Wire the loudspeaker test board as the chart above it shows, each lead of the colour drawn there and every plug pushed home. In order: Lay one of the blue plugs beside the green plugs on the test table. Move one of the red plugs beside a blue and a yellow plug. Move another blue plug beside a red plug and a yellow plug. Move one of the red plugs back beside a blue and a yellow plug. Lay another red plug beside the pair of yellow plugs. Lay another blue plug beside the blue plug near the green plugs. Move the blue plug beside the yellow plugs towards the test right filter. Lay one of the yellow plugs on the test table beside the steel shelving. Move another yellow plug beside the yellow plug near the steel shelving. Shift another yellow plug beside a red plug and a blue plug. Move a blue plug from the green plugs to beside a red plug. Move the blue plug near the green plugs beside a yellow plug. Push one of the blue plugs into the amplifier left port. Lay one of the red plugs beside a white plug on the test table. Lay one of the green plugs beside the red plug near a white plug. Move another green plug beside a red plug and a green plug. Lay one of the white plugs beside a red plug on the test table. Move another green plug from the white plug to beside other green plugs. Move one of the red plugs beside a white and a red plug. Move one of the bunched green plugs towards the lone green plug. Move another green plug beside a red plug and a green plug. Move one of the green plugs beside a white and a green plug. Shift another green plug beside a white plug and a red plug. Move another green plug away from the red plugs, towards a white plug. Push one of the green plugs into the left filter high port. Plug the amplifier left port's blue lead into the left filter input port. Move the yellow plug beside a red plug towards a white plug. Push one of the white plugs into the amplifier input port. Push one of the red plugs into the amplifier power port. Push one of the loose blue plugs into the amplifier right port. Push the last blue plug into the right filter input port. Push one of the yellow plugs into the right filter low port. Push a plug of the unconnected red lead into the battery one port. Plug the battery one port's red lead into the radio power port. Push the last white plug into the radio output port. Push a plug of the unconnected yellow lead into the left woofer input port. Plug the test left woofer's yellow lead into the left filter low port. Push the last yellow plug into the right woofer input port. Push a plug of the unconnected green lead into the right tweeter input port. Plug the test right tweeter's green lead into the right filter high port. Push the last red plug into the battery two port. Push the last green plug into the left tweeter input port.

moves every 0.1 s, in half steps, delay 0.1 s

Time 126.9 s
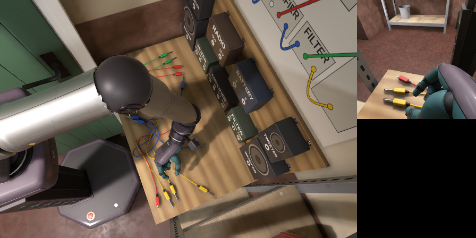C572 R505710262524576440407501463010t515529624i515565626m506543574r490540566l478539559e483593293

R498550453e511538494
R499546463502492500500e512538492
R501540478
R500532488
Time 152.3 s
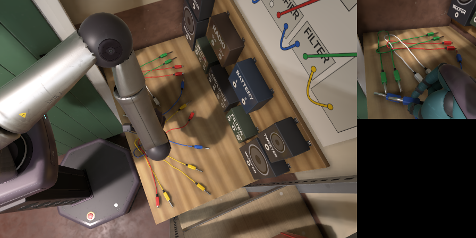C572 R477714316455588516533499594000t514537624i516559625m507545563r490543556l478542551e473595317

R526488503502548502500
R526488501502550502500e503486484
R527490499502552502500e503486486
R525490497504552503500e503488486
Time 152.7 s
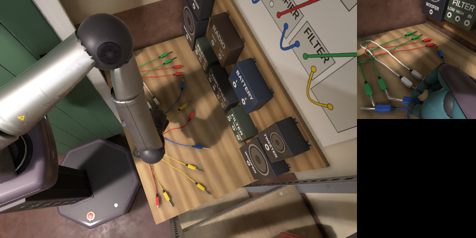C572 R482713317459587528556500583000t514537624i516559625m507545563r490543556l478542551e474592314

R525492497504552503500
R524492495504552503500
R524494493504552503500
R522494492504552503500
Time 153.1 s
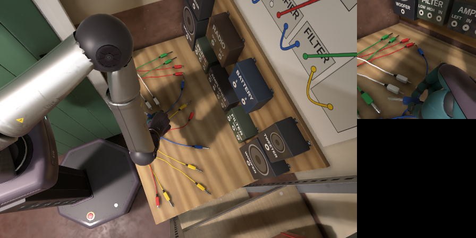C572 R486711317467586540577500564000t514537624i516559625m507545563r490543556l478542551e474590312

R520496492504552501500
R520496492504552501500
R518498491504554501500e500494498
R518498491504554501500e497496504
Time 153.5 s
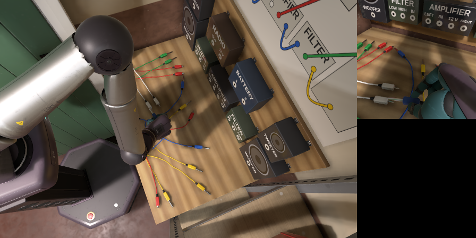C572 R490711317479584549592499540000t514537624i516559625m507545563r490543556l478542551e475588310

R518500491502552500500e494496509
R518500491502552500500e494498509
R518500491504552501500e494496511
R518500491504552501500
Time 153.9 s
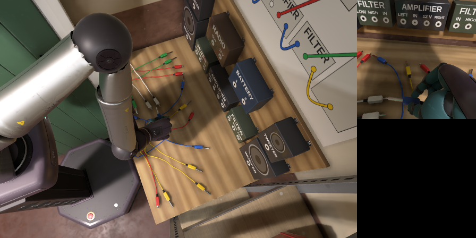C572 R494711316493584555599500513000t514537624i516559625m507545563r490543556l478542551e474588310

R516502491504552499500
R518502493504552499500
R518502493504552499500
R518504491504552499500
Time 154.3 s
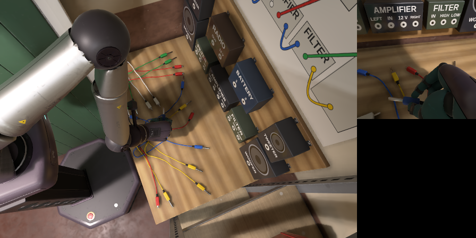C572 R498711315509582556599500485000t514537624i516559625m507545563r490543556l478542551e473587312

R518504491502552498500
R518506491502552498500
R520506492502554498500e482502529
R522506490504554499500e482502529
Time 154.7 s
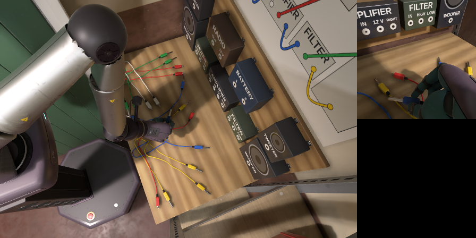C572 R501712314525581553591499458000t514537624i516559625m507545563r490543556l478542551e472587315

R522506490504554499500
R523508488503552496500
R523508486503552496500
R524510484503552496500
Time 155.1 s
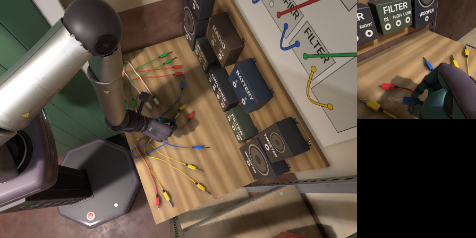C572 R506713312540580545575500434000t514537624i516559625m507545563r490543556l478542551e469588319

R524510483503552496500
R524512481502552498500
R525512479502552498500
R525514477502552498500
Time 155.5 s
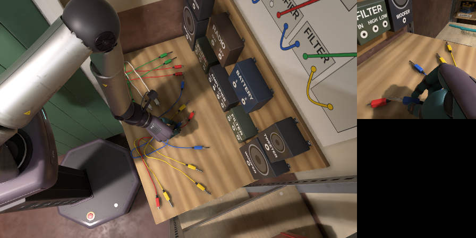C572 R510715309552578533554500416000t514537624i516559625m507545563r490543556l478542551e468589321

R524516474501552496500
R524518472501550496500
R524522472501546496500
R525524479500536498500
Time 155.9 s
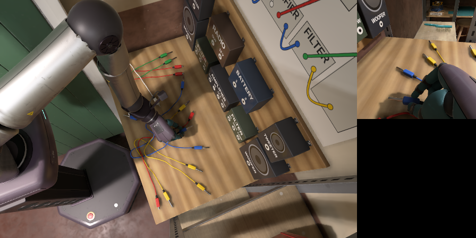C572 R515717305561577518529499404000t514537624i516559625m507545563r490543556l478542551e468592322

R524526484500524498500
R520524492500514500500
R515518497t502516494i502484494
R511510498t501505498i501494498
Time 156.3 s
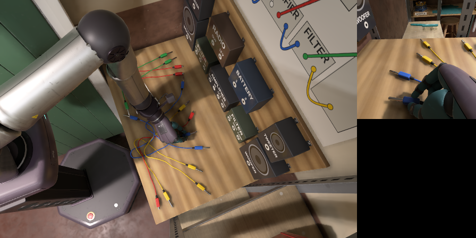C572 R519721303563577510516499401000t514537624i516559625m507545563r490543556l478542551e471597320

Rt500499500i500501500
R502502498t500497500i500503500
Rt500495500i500505500
Rt500490500i499508500m500498503r500498504l500498503
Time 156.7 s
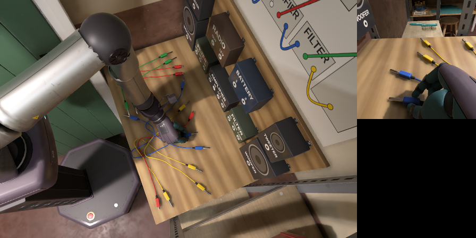C572 R519722303563577509515499401003t515535624i516562625m507545563r490543556l478542551e472598320

Rt500489500m500499504r500499504l500499503
Rt500490500i500502500m500500506r500498507l501498506
R498498498i500498500m499501505l500499504
R498490498t499499500i500499500m499499507r500499506l501499505
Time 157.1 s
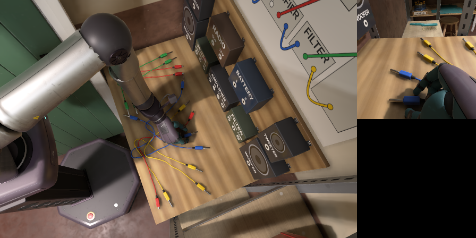C572 R520723303563577509515499401015t515526624i515568625m507544567r490541560l478540554e472598320

R496480497t500507500i501495499m500499504r500500502
R495458497t500513498i501491497m500499500r500500499l501500499
R489440496t502517496i502486496m500500497r500500497
R485434495t500497501i499503501m500500502r500500501l500500501
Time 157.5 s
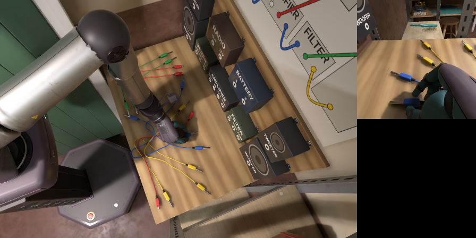C572 R519719303563577509515499401004t515533623i516561624m506543572r490540564l479539558e471596320

R485440495m500500502l500500502
R488460498
Rm500500501r500500501l500500501
hold
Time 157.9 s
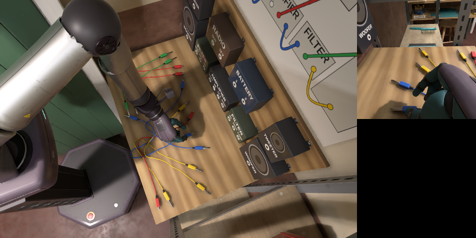C572 R517710303563577509515499401011t515528625i515565625m506543573r490540565l479539559e469587318

hold
hold
R496498497500496500500
R495496497500490500500
R492494498500480500500t500501500
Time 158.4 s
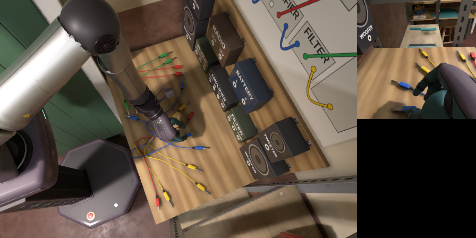C572 R517710303563577510516499401012t515527625i515566625m506543574r490540566l479539559e469586318

R488492498500470500500
R486490499500462498500
R482490498502454500500
R480488500502450500500
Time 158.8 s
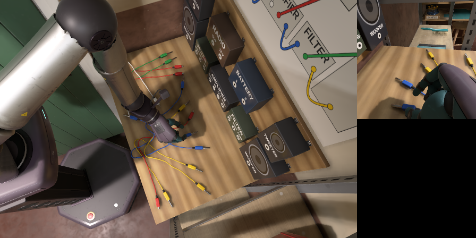C572 R515709303561577519531499405011t515528625i515566625m506543574r490540566l479539559e467585319

R480488500502448500500
R478488499500448500500
R479490502500448500500
R479490502500448500500
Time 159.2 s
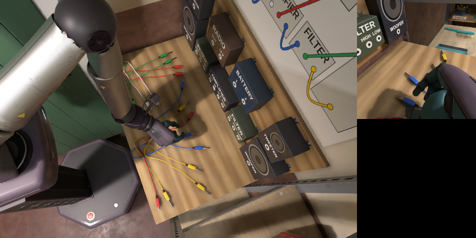C572 R512707304553577535556499417011t515528625i515566625m506543574r490540566l479539559e468583317

R479490504502448500500
R479490502502448500500
R479492502502448500500
R479494502502448500500e521508470
